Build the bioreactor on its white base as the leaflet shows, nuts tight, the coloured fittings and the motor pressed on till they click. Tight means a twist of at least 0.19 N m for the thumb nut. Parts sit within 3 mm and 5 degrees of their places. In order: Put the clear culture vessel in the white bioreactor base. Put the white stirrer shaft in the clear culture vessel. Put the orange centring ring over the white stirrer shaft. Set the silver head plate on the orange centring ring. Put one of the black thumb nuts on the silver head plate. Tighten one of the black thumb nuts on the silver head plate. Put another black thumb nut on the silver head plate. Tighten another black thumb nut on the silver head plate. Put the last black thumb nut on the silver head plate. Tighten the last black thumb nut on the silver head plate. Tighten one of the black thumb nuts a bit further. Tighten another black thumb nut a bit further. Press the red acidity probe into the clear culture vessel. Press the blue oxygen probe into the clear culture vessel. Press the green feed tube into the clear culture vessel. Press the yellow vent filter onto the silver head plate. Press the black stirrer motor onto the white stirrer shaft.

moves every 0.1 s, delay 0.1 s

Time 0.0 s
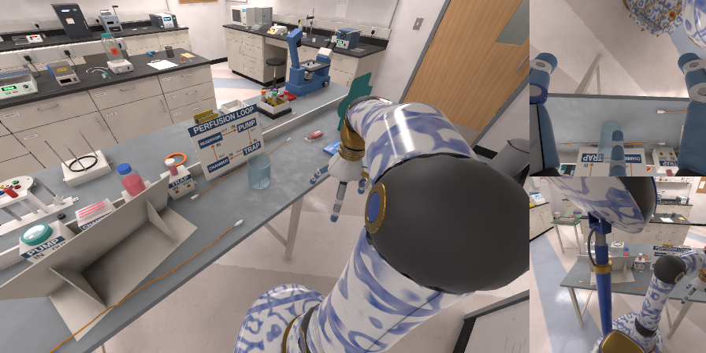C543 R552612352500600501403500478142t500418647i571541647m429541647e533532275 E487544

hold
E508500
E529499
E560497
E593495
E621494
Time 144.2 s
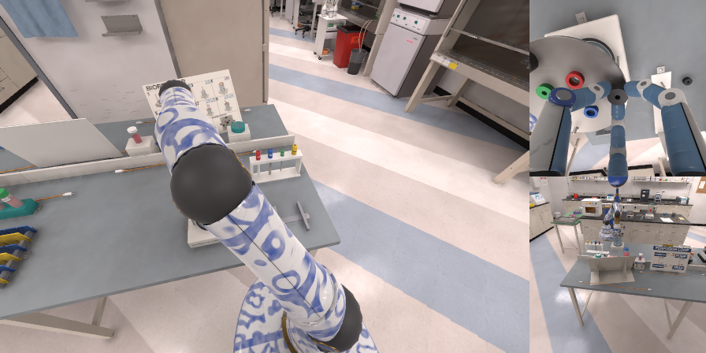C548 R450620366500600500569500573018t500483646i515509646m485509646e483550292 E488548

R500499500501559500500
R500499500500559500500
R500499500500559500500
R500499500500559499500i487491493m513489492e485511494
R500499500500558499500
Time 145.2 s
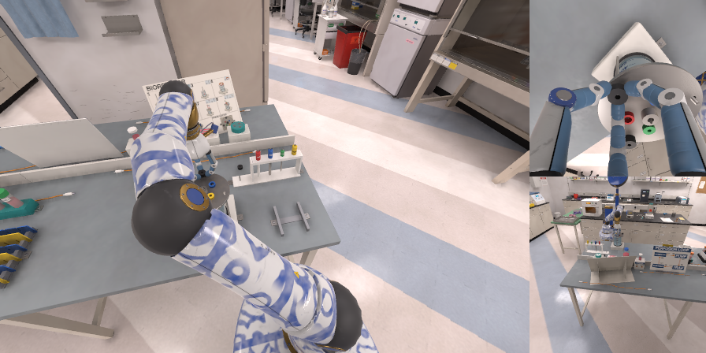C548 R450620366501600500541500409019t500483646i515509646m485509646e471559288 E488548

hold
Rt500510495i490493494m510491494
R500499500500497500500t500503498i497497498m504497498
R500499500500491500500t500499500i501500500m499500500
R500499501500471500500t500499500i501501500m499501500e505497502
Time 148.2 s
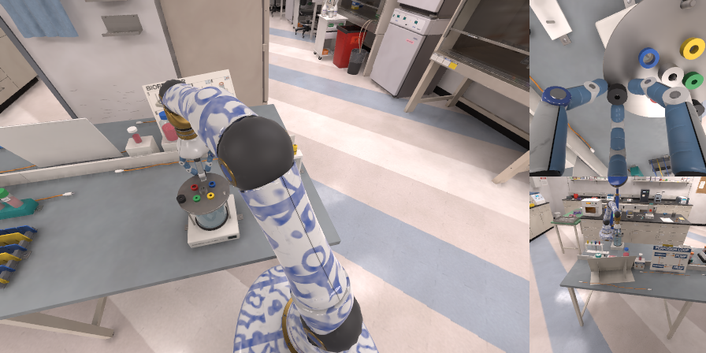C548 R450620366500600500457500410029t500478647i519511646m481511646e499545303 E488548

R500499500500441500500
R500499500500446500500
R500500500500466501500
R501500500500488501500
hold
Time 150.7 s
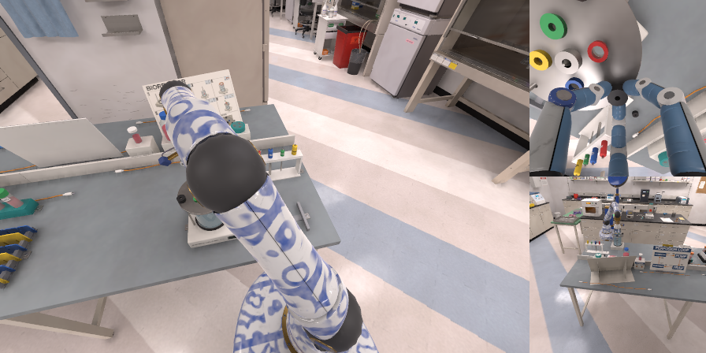C548 R450620366500600500496500600018t500483646i515507646m486510646e488547295 E488548

R501499500500559500500e488506493
R501499500500560500500
R501499500500559499500
R501499500500559499500
R501499500500559500500
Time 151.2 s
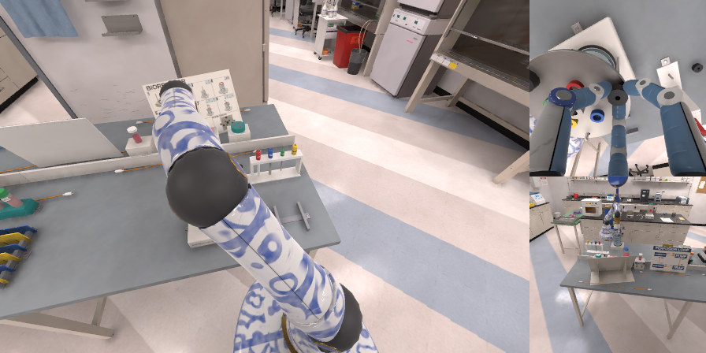C548 R450620366500600500582500557018t500483646i515507646m486510646e482550292 E488548

R501499499501559500500e486508493
R501499499500559499500
R500499499500559499500
R501499500500559500500i483496492m514489491
R500499499500558500500e486512495
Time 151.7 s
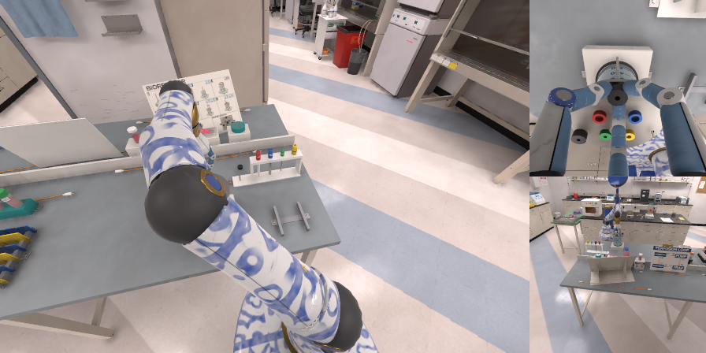C548 R450620366500600500587500451018t500483646i515507646m486510646e475555289 E488548

R500499500500554500500
R500498499500534499500
R500498499500512500500
R500499500500502500500
hold
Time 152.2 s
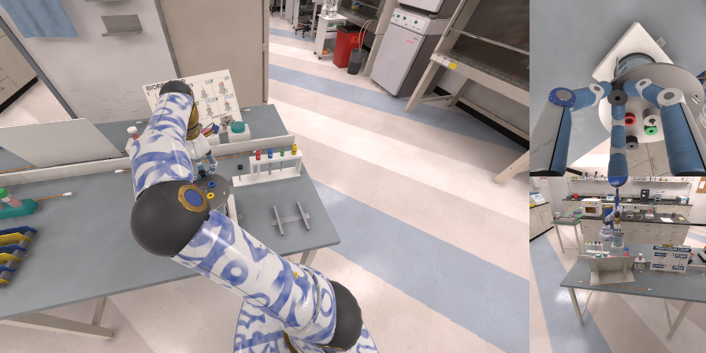C548 R450620366500600500541500409018t500483646i515508646m485510646e471559288 E488548

Rt500509496i488496494m512492493
R500498499500497500500t500503499i496499498m504497498
R499498499500490500500t500499500i501500500m499500500
R499499499500471500500t500499500i501500500m499501500
R500499500500452500500t500498500i501501500m499501500
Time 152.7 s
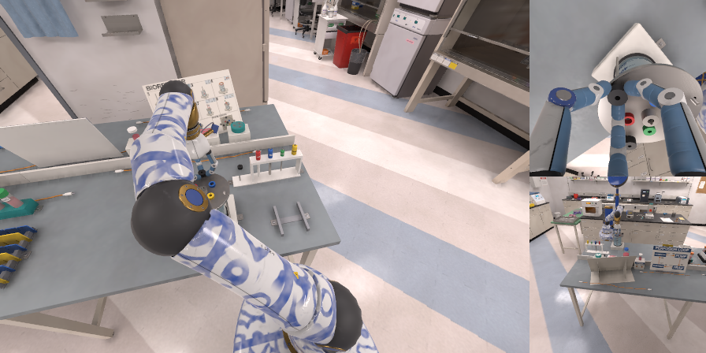C548 R450620366500600500552500414021t500482647i516509646m484510647e472557288 E488548

R500499500500442500500i501501500m498501500
R500499500500441500500t500498499i502501499m498502499e512490504
R500499500500441501500m499501500
R500500499499440501500i502500500
R501499500500441500500t500499500i501501500m499500500
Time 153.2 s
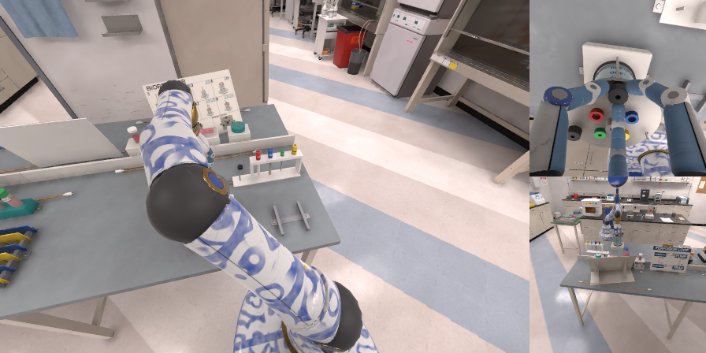C548 R450620366500600500599500516027t500479646i518510646m481512647e480552291 E488548

R500499500500441500500t500499501i501501501e510493505
R500500500500441500500
R500500500500441500500
R500499500499441501500
R500499500499441501500
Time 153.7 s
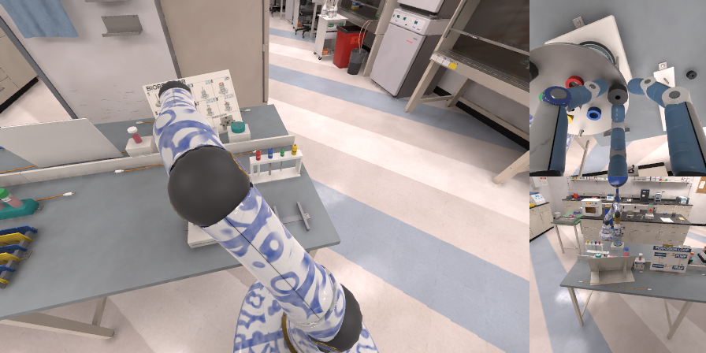C548 R450620366500600501540499592029t500478647i519511647m481512646e486548294 E488548

R500500500500441500500e508497505
R500500500500441500500
R500500500500441500500
R501499500500442500500
R500499500499442500500
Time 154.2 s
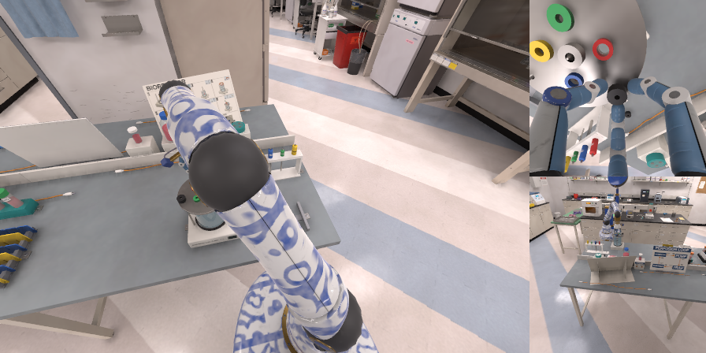C548 R450620366500600501435499576029t500478647i519511647m481512646e492546297 E488548

R500500500499441500500
R500500500500441501500e506499504
R500499500500441501500
R500499500500441500500
R500499500500441500500
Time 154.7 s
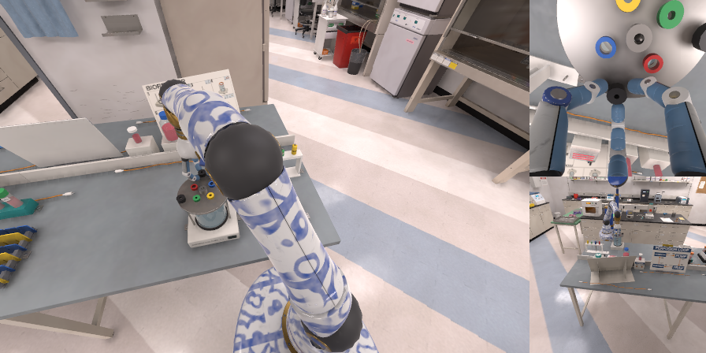C548 R450619366500600500403500476029t500478647i519511647m481512646e496545301 E488548

R500499500500441500500
R500500500500441500500
R500500500499441500500
R500499500499441500500e504499504
R500499499500442501500
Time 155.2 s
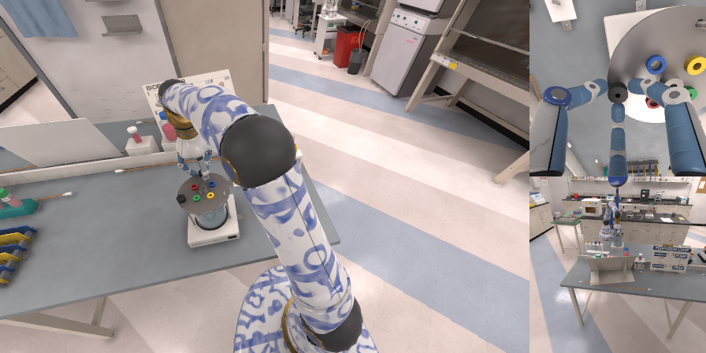C548 R450619366501600499490500400029t500478647i519511647m481512646e499545304 E488548

R500500499500446501500
R501500500500465500500
hold
hold
hold
